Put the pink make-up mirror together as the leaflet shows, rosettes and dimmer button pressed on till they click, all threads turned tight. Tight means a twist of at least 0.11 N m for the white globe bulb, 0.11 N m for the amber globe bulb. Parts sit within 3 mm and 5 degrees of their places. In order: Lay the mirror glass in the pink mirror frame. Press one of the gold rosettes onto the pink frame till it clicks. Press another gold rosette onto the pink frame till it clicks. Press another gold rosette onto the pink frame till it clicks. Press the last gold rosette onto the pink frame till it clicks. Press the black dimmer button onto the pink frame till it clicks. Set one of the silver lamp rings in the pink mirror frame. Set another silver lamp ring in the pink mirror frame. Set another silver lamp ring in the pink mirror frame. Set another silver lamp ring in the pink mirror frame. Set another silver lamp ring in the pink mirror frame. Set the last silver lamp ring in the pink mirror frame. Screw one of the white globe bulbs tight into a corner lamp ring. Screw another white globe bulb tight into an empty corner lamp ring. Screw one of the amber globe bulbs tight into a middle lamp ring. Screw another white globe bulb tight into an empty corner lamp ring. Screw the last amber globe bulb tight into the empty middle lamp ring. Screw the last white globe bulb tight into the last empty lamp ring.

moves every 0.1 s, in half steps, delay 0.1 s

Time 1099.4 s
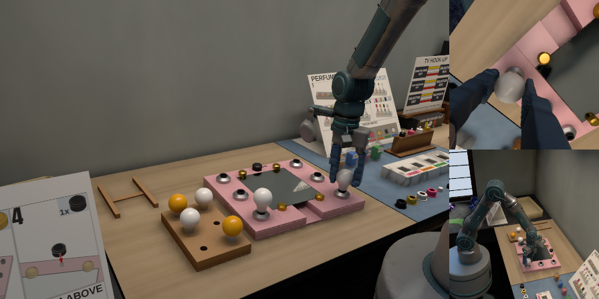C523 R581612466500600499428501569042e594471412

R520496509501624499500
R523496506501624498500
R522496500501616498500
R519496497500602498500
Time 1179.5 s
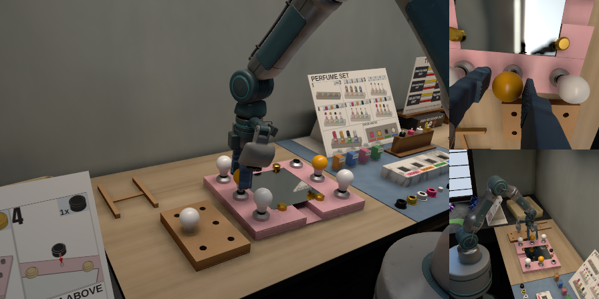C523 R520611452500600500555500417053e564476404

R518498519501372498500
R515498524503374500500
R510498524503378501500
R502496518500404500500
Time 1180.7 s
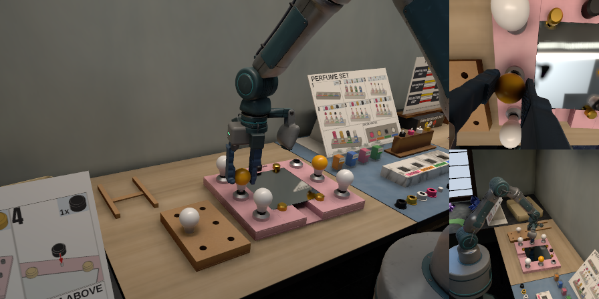C523 R521611458500600500598500521040e565477407

R504496480500596500500
R498496476500622500500
R495496476498626500500
R488496479496626501500
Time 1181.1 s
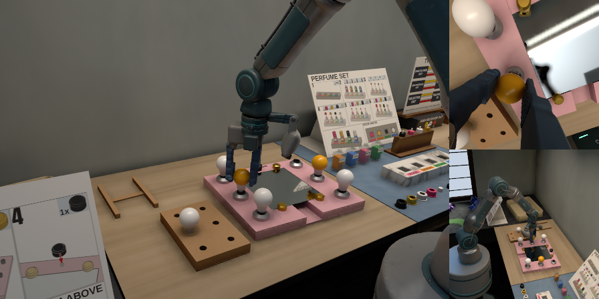C523 R521611455500600501590500456040e565476405

R485496481497624502500
R480496486499626501500
R478496491497626501500
R476496496497626501500
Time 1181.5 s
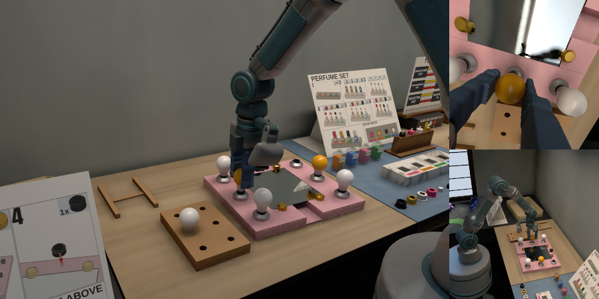C523 R517611452501600501521501402040e562477404

R476496501498624502500
R479496507498624502500
R479496512499626503500
R482496516499626503500
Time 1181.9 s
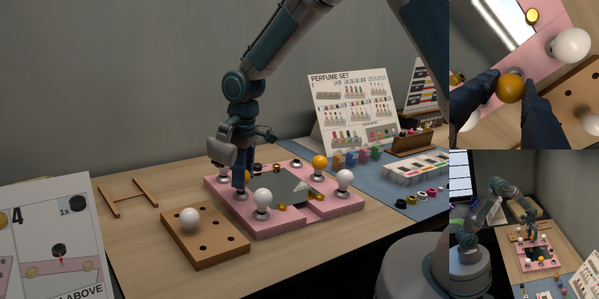C523 R513611453501600500438501422040e560479405

R486496520500626503500
R491496522501626503500
R496496524501626503500
R501496524502626502500
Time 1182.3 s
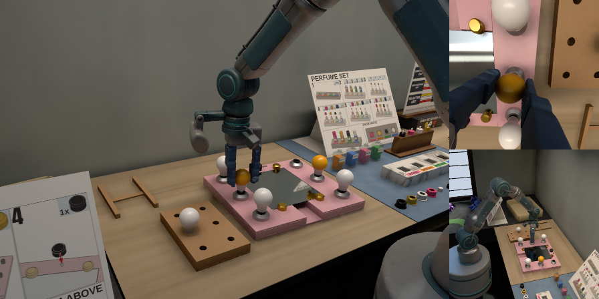C523 R511611456501600499400501500040e559481408

R507496523502626502500
R512496521503626501500
R516496518503626501500
R520496514501626499500
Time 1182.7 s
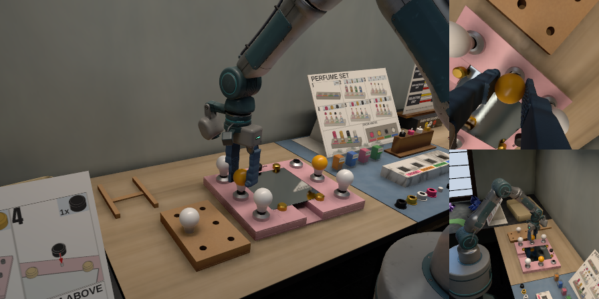C523 R513611461500600499437501578040e560481409

R524496511501626498500
R524496504501626498500
R524496499500618498500
R516496498500578498500
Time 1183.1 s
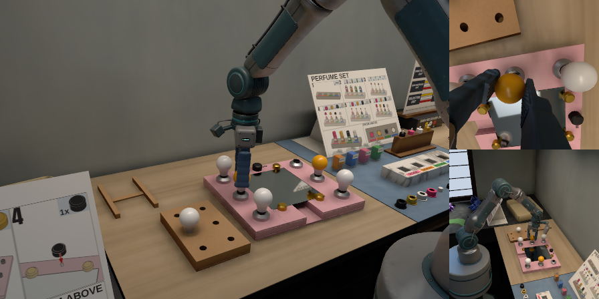C523 R517611462499600500521500598040e563480410

R508496499
hold
hold
R503496501500500500514
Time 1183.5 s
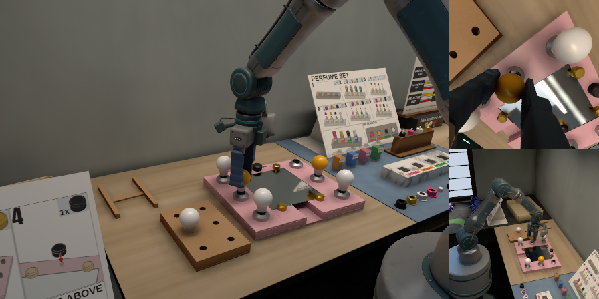C523 R518611461500600500544500590040e563480409

hold
hold
hold
hold
hold
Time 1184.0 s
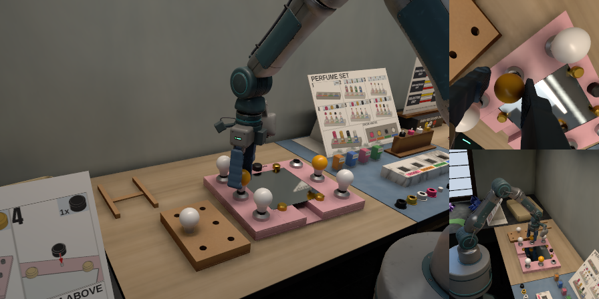C523 R518611462500600500544500590054e563480410

R497498504500472500500
R488498508500426500500
R479498507500388500500
R477498499500374502500
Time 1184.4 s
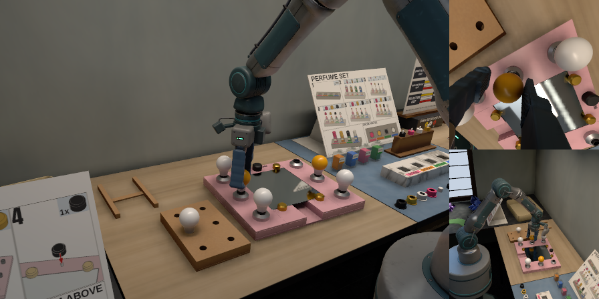C523 R517611463500600500512500599054e562481410

R476496492502374502500
R479496485502374502500
R481496480502374501500
R487498477500374500500
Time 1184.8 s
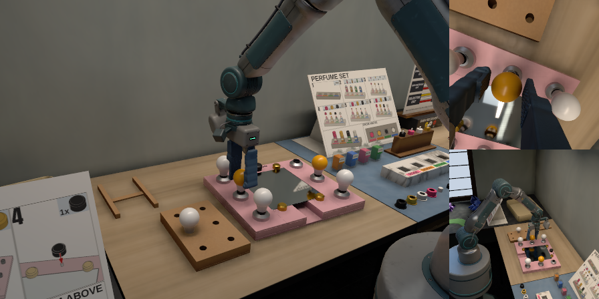C523 R511611461500600500422500563054e559482409

R491498474500374500500
R497498472498374501500
R504496472499374502500
R510496474500374502500
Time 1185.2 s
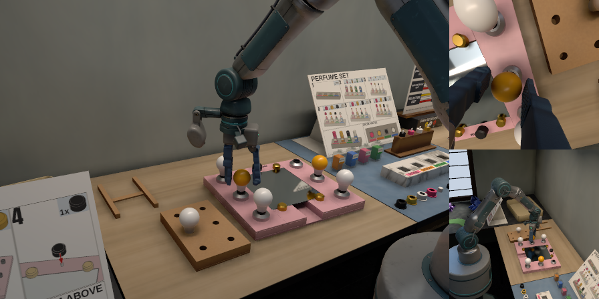C523 R510611456500600500401500490054e559480406

R516498475500374500500
R521498479500374500500
R525498484500374500500
R528496490500374500500
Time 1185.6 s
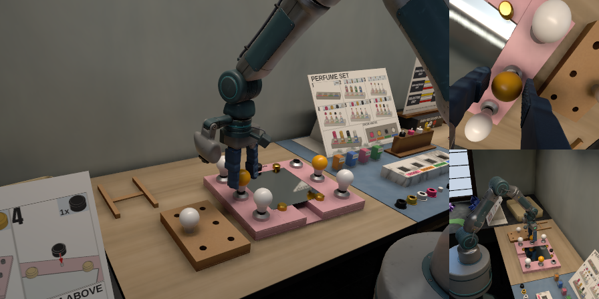C523 R513611451500600500456500410054e561478404

R530498494500374500500
R529496499500374500500
R528498506500374500500
R526498514500374500500
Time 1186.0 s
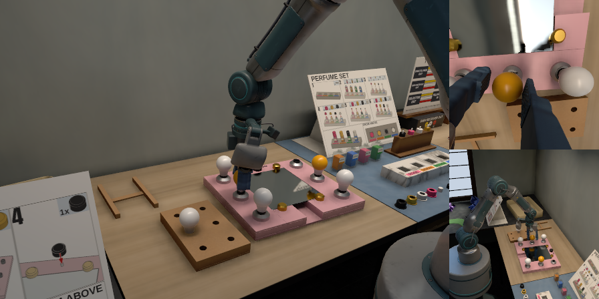C523 R518611451500600500532500405054e564476404

R523498517500374500500
R518498522500374500500
R512498524502374499500
R508498525502374499500
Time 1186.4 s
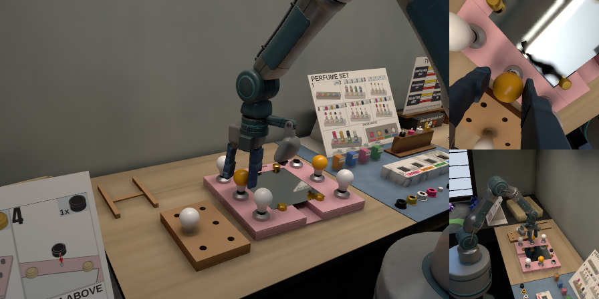C523 R522611455500600499597500476054e565477406

R501496520502390501500
R496496514500418502500
R492496509502452500480
R497498503502480501500
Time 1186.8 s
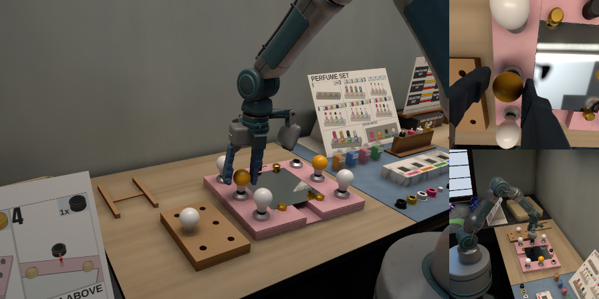C523 R521611459500600500593500536054e565478408

hold
R503498499500500500500
hold
hold
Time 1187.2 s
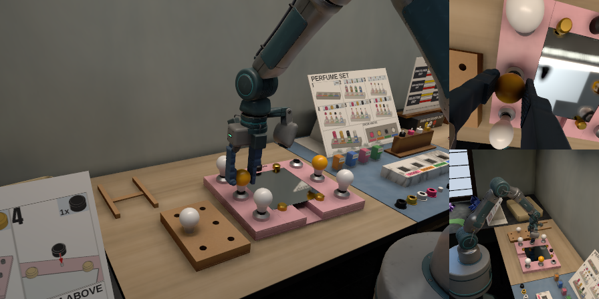C523 R521611459500600500592500538041e565478408

R504498495500528500500
R506498485500574500490
R505498479500612500500
R500498476498624500500
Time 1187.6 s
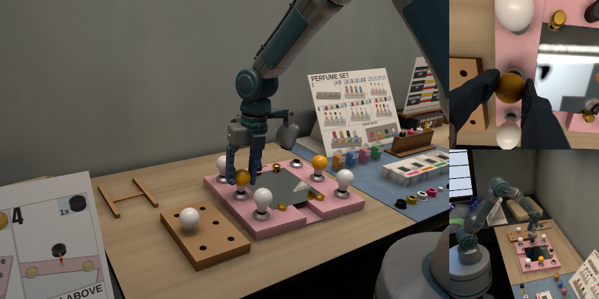C523 R521611457500600501600500506040e565477406

R495498476498626500500
R490498478496626501500
R485498481496626502500
R481498485498626501500
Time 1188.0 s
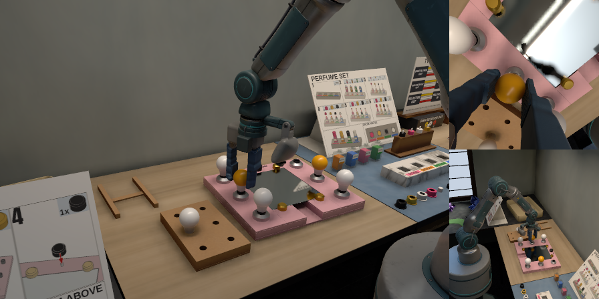C523 R520611453500600501567500426040e564476405

R478498489497626500500
R476498494497626501500
R476498500499626504500
R476498505500626504500
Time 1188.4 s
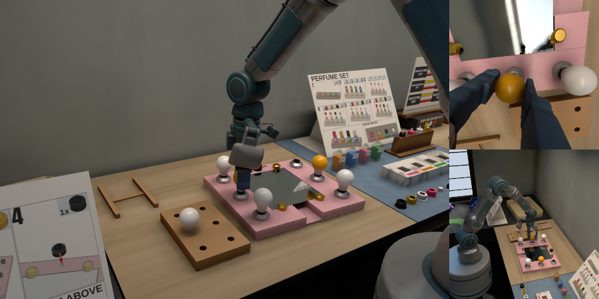C523 R515611452502600500484501401040e561478404

R478498510499626502500
R481498515499626503500
R485498519500624503500
R489498522500624503500
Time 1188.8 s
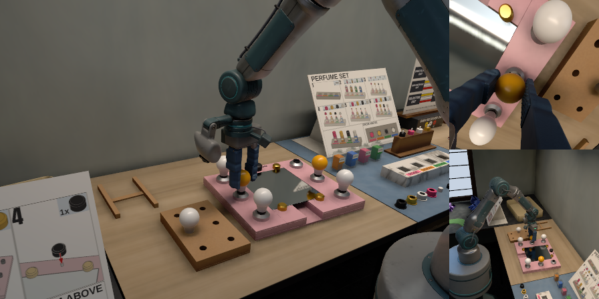C523 R512612454501600500413501451040e559480406

R496498524501626503500
R500498524502626502500
R505498524502626500500
R510498522502626499500
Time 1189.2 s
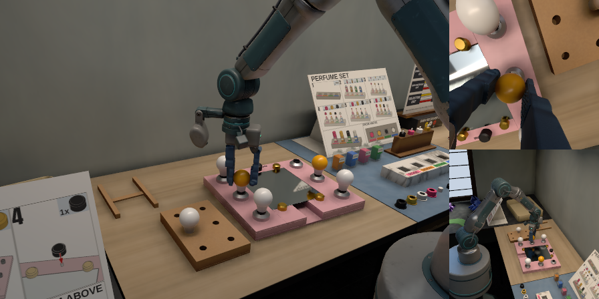C523 R511612458500600499407501537040e559482409

R517498518502626499500
R520498517502626499500
R522498511501628498500
R526498505501628498500
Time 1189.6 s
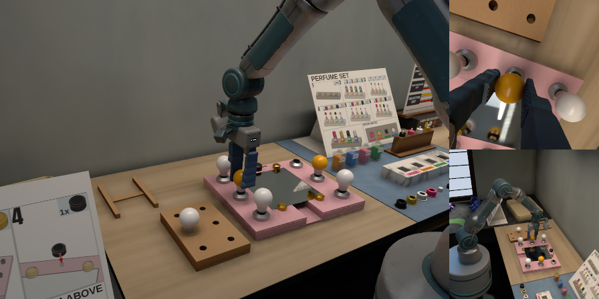C523 R514612462500600499471501596040e561481410

R520498502500600498500
R512496501500552498500
hold
hold
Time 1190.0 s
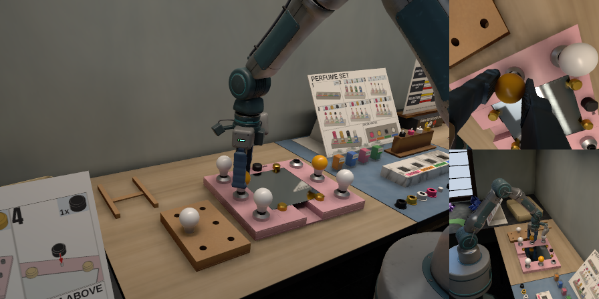C523 R517612462500600499527501596040e562480410

R502496501
R502496501502500499514
hold
hold
hold
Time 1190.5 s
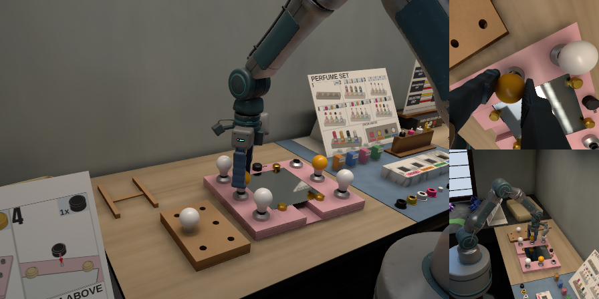C523 R517612462500600500527500596053e562480410

hold
hold
R496498501500472500500
R487498506500424500500
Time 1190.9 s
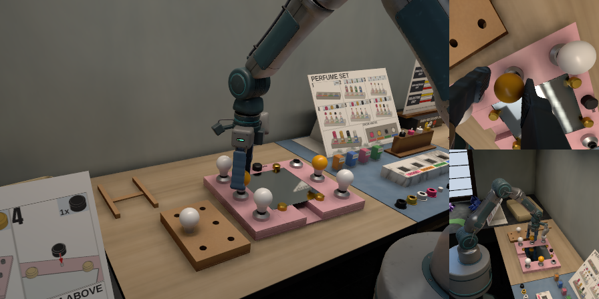C523 R517612462500600500521500598054e562481410

R478498505500388502500
R476498497500376502500
R478496486500374500500
R482496482500374500500
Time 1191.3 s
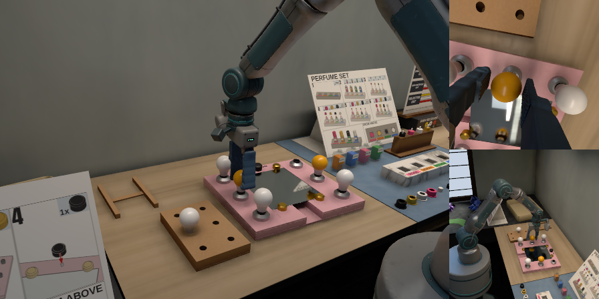C523 R512612461501600500433501574054e560482410

R486496478500374503500
R490498474500374503500
R496498472501374502500
R502498472500374500500
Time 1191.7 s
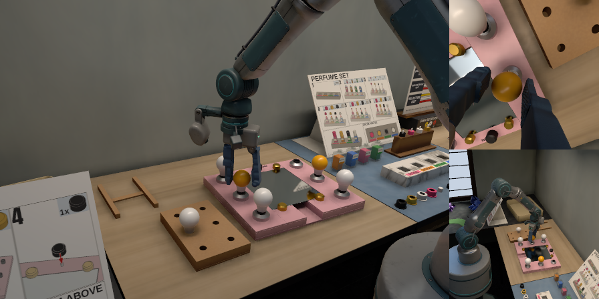C523 R510612457500600500400500506054e558481407

R509496473500374500500
R515496474500374500500
R521498476500374500500
R526498481500374500500
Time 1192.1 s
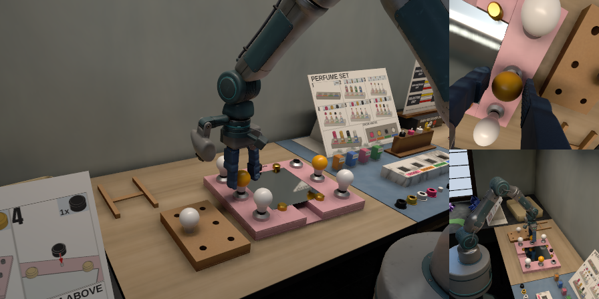C523 R512612452500600500433500425054e560479405

R528498489500374500500
R528498493500374500500
R529496500500374500500
R528496504500374500500
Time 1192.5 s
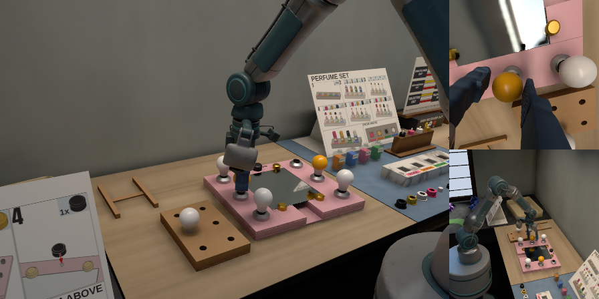C523 R517612451500600500517500401054e563477404

R527498511500374500500
R524498516500374500500
R519498521501374498500
R514498525501374499500
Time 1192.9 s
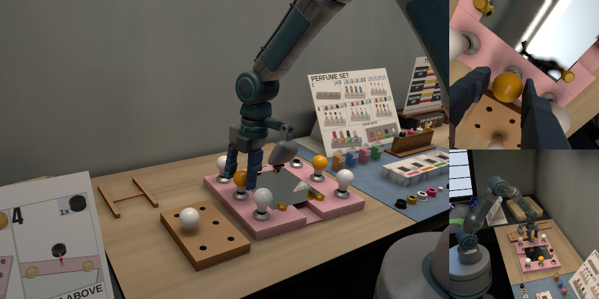C523 R522612454500600500592500461054e565476405

R507498521502390499500
R498498515500418500500
R495496509500450500480
hold
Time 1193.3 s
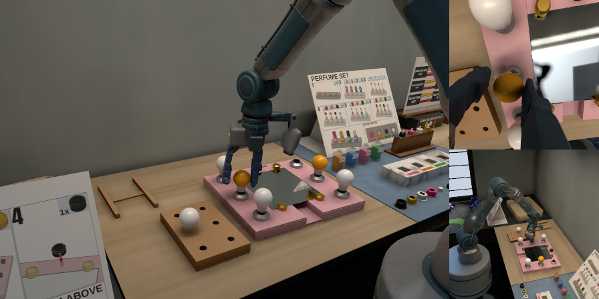C523 R521612457500600499599500512054e564478408

hold
hold
hold
hold
R503498494502526500500
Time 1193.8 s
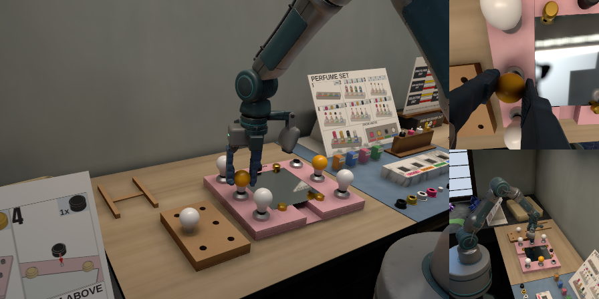C523 R521612457500600500599500512040e564478407

R502498486500572500490
R499498480500610500500
R496498476498624500500
R491498478498624501500
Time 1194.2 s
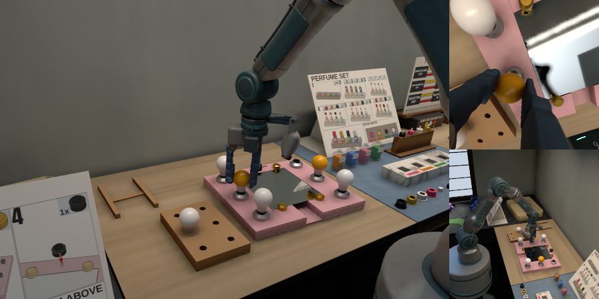C523 R521612455500600501591500459040e564477405

R486498480498624501500
R483498485499624501500
R481498489499624502500
R478498496497624503500
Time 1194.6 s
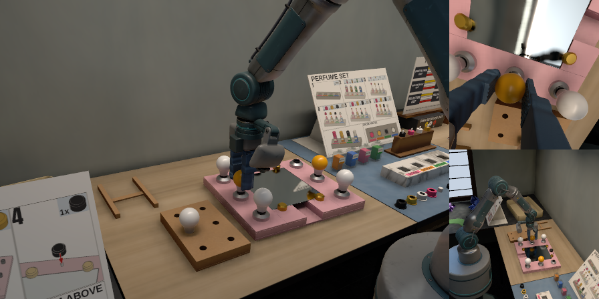C523 R518612452501600501526501403040e562477404

R478498501497624504500
R478498505500624502500
R480498510501624502500
R483498514499624503500
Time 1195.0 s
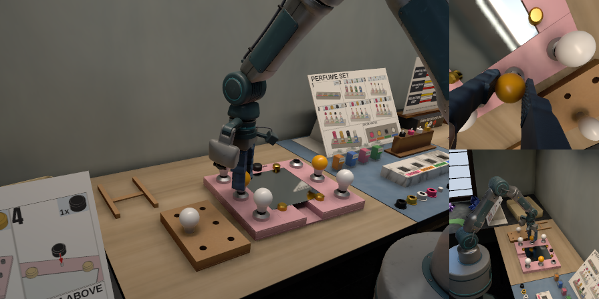C523 R513612452501600500442501419040e560479405

R486498518500624503500
R490498520500624503500
R495498522501624503500
R500498522502624502500
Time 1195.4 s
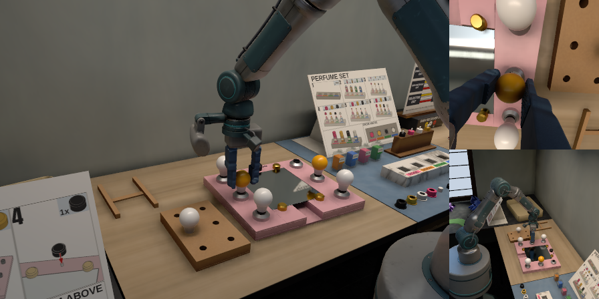C523 R511612456501600499400501493040e559481408

R505498524502624502500
R512498522502626499500
R516498519502626499500
R517498514502616499500
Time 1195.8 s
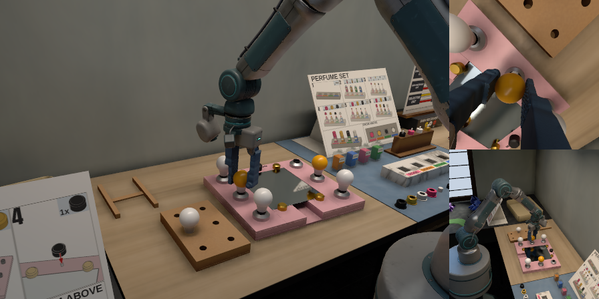C523 R513612461500600499439501579041e560482410

R518496509502602501500
R518496505502596501490
R518496502502592501500
R516496498500588500500
